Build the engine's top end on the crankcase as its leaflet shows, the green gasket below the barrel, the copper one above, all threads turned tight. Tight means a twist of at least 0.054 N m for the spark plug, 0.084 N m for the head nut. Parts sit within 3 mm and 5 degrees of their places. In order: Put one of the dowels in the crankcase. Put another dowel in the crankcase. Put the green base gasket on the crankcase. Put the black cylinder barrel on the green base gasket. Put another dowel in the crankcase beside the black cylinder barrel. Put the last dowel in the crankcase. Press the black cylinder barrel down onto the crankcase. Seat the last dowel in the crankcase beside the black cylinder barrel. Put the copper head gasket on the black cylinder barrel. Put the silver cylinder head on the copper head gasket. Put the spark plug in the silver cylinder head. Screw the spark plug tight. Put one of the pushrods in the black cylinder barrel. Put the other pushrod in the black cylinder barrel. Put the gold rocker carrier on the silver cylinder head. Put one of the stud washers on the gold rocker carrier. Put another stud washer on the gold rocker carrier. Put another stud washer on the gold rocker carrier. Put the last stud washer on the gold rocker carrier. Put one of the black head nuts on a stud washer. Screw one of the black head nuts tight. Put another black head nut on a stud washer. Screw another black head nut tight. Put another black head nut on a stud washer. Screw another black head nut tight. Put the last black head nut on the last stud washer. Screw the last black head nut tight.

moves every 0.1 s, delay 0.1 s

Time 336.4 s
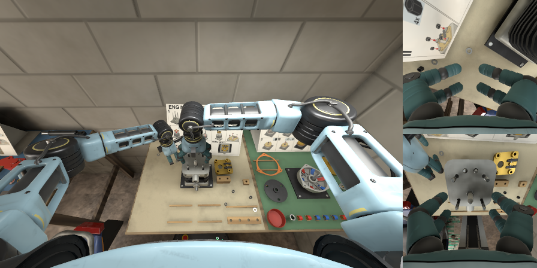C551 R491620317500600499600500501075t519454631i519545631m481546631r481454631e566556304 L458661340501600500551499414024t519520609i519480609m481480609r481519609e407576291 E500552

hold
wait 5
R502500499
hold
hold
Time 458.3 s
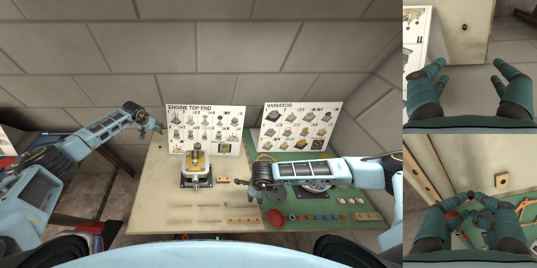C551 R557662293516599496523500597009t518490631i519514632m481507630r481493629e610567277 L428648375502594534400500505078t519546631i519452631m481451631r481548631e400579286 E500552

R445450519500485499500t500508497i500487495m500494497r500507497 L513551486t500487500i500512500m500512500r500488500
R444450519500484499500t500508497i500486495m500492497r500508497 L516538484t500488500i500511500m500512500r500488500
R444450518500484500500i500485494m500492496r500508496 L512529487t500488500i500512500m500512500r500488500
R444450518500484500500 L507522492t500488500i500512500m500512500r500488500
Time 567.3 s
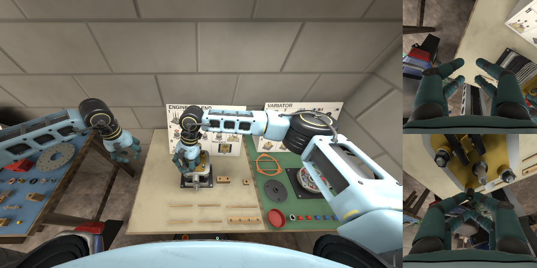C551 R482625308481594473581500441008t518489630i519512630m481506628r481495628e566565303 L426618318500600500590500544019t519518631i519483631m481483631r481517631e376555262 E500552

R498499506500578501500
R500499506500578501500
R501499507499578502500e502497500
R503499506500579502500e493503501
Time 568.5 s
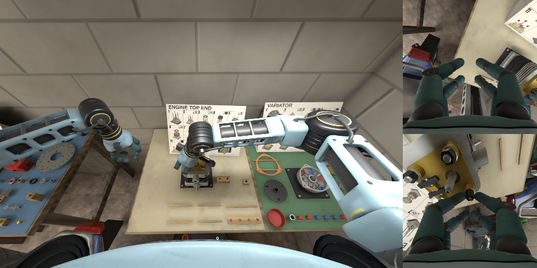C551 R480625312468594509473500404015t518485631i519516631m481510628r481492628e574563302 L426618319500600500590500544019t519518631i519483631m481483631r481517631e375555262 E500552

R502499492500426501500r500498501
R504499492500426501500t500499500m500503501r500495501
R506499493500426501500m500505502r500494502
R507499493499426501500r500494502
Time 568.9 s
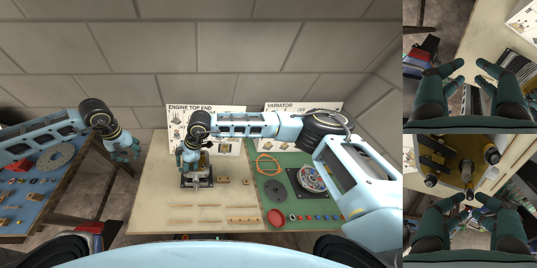C551 R481625309472594482553499415016t518485631i519516631m481511628r481490629e570564303 L426618319500600500590500544019t519518631i519483631m481483631r481517631e375555262 E500552

R508499494499426501500m500504502
R508499496500426501500t500499500
R508499498500426500500r500498501
R509499500500426500500t500504500i500496500m500496500r500504500
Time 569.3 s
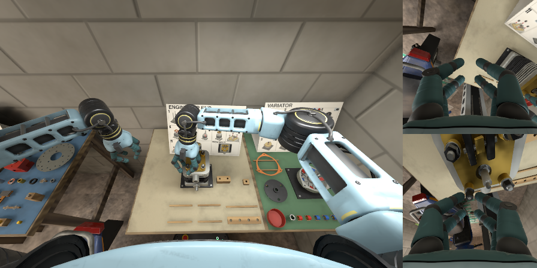C551 R483625307494594466599500483017t518484631i519516631m481516631r481484631e560563304 L426618318500600500590500544019t519518631i519483631m481483631r481517631e376555262 E500552

R509499501500426500500m500496500r500504500
R507499502500439500500m500496500r500505500
R505499501500461500500t500499500i500496500m500496500r500504500
Rt500502499i500496499m500496499r500504499
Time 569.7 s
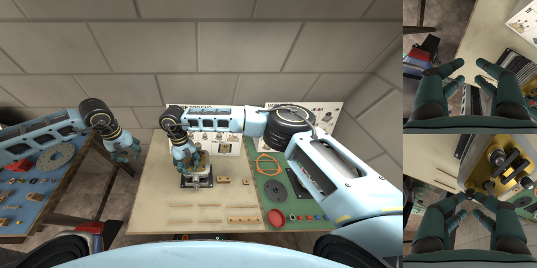C551 R487625308521594472580500560011t518486631i519514631m481513631r481487631e549561304 L426618318500600500590500544019t519518631i519483631m481483631r481517631e376555262 E500552

Rt500507497i500489495m500490495r500510495
Rt500512495i500483492m500484492r500516492
Rt500512495i500483491
R500499499501504500500t500512495i500483492m500488494r500512494
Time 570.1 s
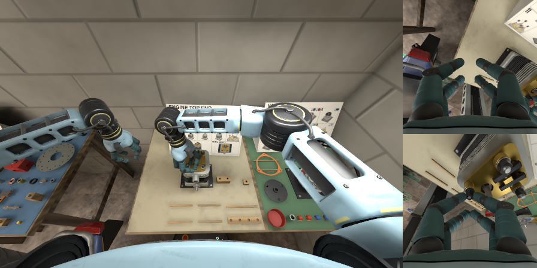C551 R487624308525594476569500572008t518487630i519512630m481506628r481494628e547560304 L426618319500600500590500544019t519518631i519483631m481483631r481517631e376555262 E500552

R499499497501524500500
R497499496501546500500
R495499496500563500500
R494499497500570501500
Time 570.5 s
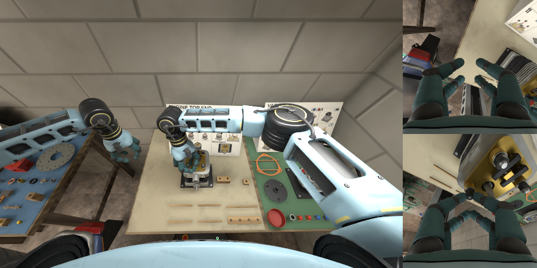C551 R486625308519594472583499556008t518488630i519512630m481506628r481495628e549561304 L426618319500600500590500544019t519518631i519483631m481483631r481517631e376555262 E500552

R493499499500573501500
R493499501499574501500
R494499502499574501500
R495499504499574501500
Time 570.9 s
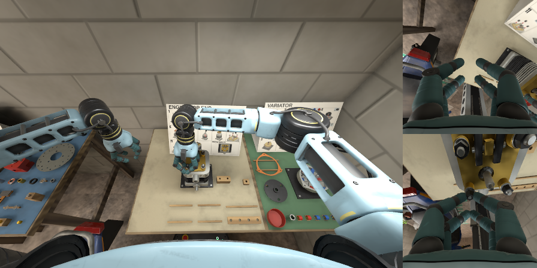C551 R483625307493594468598500478008t518488630i519512630m481506628r481495628e560564304 L426618319500600500590500544019t519518631i519483631m481483631r481517631e376555262 E500552

R496499505499573500500
R497499506499573500500
R498499507500574501500
R500499507500574501500
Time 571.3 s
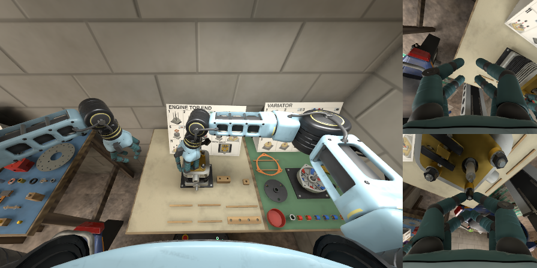C551 R481625309471594483549499413008t518488630i519512630m481506628r481495628e571564303 L426618319500600500590500544019t519518631i519483631m481483631r481517631e376555262 E500552

R502499507500574501500
R503499506500573501500
R505499506500573501500
R505499504501566501500t500508497i500486494m500491496r500508496e482504503
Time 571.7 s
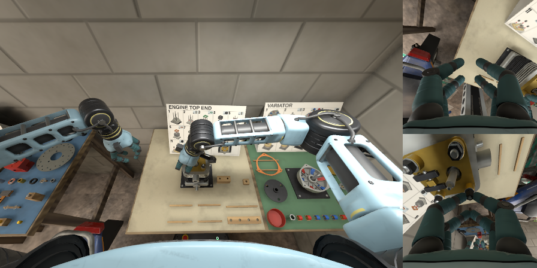C551 R480625312468594511467500405008t518488630i519512630m481506628r481495628e574564302 L426618319500600500590500544019t519518631i519483631m481483631r481517631e376555262 E500552

R503499501501526501500t500503499i500495498m500497499r500503499
R500499497500480500500t500499500i500501500m500501500r500499500
R499499494500444500500t500497500i500504500m500503500r500497500
R498499492500428500500i500503500
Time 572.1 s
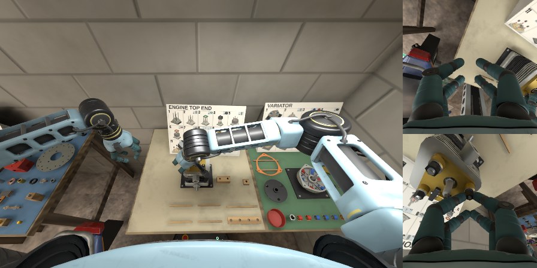C551 R481625314475594523433500426009t518487630i519513630m481507629r481494629e571564303 L426618319500600500590500544019t519518631i519483631m481483631r481517631e376555262 E500552

R499499491500423501500
R500499491500422501500
R501498492500422501500
R503499492500421501500m500503501r500497501
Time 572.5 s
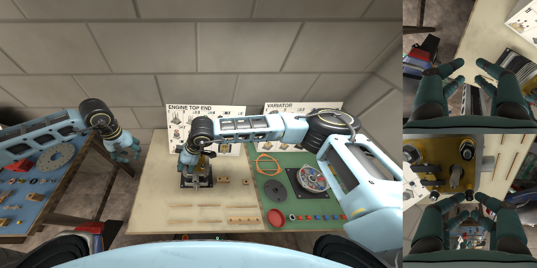C551 R480625311467594496510499401015t518485630i519516631m481509628r481491628e573563302 L426618319500600500590500544019t519518631i519483631m481483631r481517631e375555262 E500552

R506499492500421501500m500505502r500494502
R507499493500421501500t500499500i500501500m500506502r500494502
R508499494499421501500
R509499496499421501500t500499501m500503501r500497501
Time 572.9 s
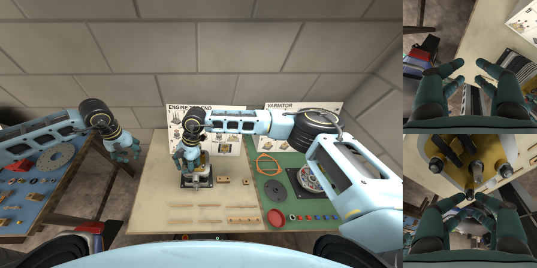C551 R482625308482594472584499446015t518485630i519516631m481513630r481487630e565563304 L426618319500600500590500544019t519518631i519483631m481483631r481517631e376555262 E500552

R509499498500421500500m500502501r500497501
R509499500500422500500t501503501i500496501m500497501r500503501
R509499502500422500500t501505500
R508499503500430500500t500505500m500496500
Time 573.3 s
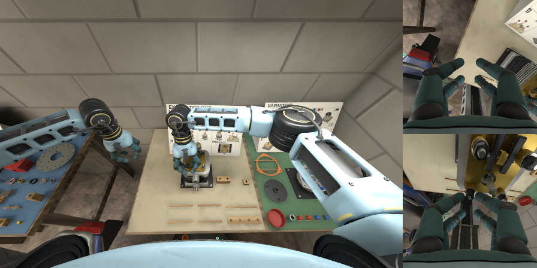C551 R485625307511594468595500532016t518484631i519516631m481515631r481485631e553562304 L426618318500600500590500544019t519518631i519483631m481483631r481517631e376555262 E500552

R504499501500471500500i500497500
R500499498500519500500t500505498i500492497m500493497r500507497
R497500496500555500500t500509496i500485493m500487494r500513494
R495500496500571500500t500512494i500480490m500483491r500517491
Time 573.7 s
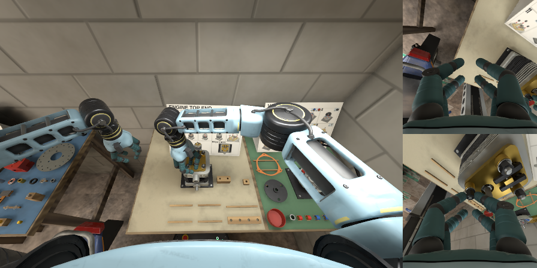C551 R487625308524594475572500569010t518488631i519514632m481511631r481489631e548560304 L427618319500600500590500544019t519518631i519483631m481483631r481517631e376555262 E500552

R494499497500577500500
R493499499500579500500t500513495i500481491m500487494r500513494
R493499501500579500500r500513494
R494499503500579501500t500513495
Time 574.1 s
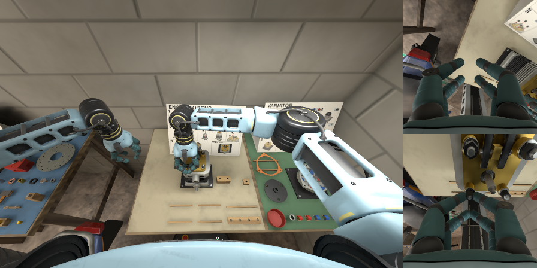C551 R484625307498594467600500494008t518488631i519512631m481506628r481494628e558563304 L426618319500600500590500544019t519518631i519483631m481483631r481517631e376555262 E500552

R495499504499579501500
R496499505499579501500
R497499506499579501500
R499499507500579501500
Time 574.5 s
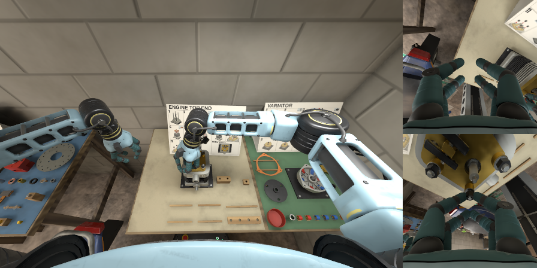C551 R481625309473594481557500418007t518488631i519512631m481506629r481494629e570564303 L426618319500600500590500544019t519518631i519483631m481483631r481517631e376555262 E500552

R501499507500579501500e508495499
R503499507500578501500e498498501
R504499506500578501500e488501503
R505499505501571501500t501509496i500485494m500490495r500510495
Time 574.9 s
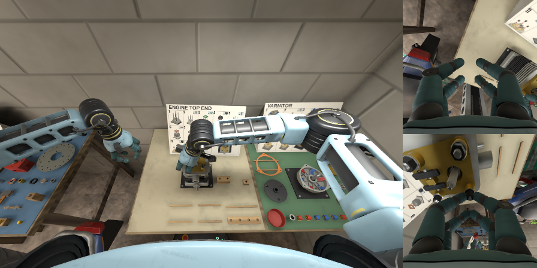C551 R480625312469594509472500404007t518489631i519512631m481506629r481494629e574563302 L426618319500600500590500544019t519518631i519483631m481483631r481517631e376556262 E500552

R503498501501531501500t500503499i500495498m500497499r500503499
R500498497501485501500t500499500i500501500m500501500r500499500
R498499494500449501500t500497500i500503500m500503500r500497500
R498499492500433501500t500496500i500505500m500504500r500496500
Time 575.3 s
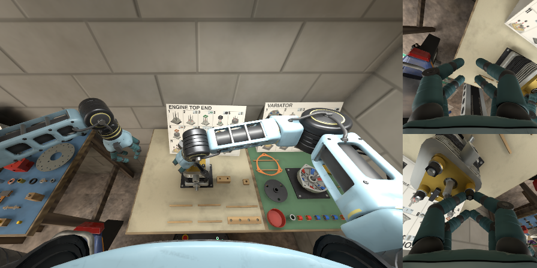C551 R481625314475594523432500427009t518487631i519513631m481506629r481494629e571563303 L426618319500600500590500544019t519518631i519483631m481483631r481517631e376555262 E500552

R499499492500428501500
R500499492500427501500m500503500
R501499492500426501500i500500499m500503500r500497500
R502499492500426501500i500499500m500504501r500495501
